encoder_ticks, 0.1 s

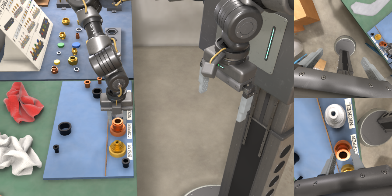R joints 78 42 -117 117 -66 -23 -74, 372 -301 70, -4 -6 -100, -83 55 0, 41. L joints 133 23 -96 131 -70 36 -158, 363 136 465, 0 0 -100, 0 -100 0, 110. Torso joints 904. Camera 895 547 1020, -47 -60 -65, -80 60 2
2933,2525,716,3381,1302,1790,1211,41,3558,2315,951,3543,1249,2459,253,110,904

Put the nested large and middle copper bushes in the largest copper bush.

2918,2556,721,3387,1339,1769,1170,31,3558,2315,951,3544,1249,2459,253,110,904
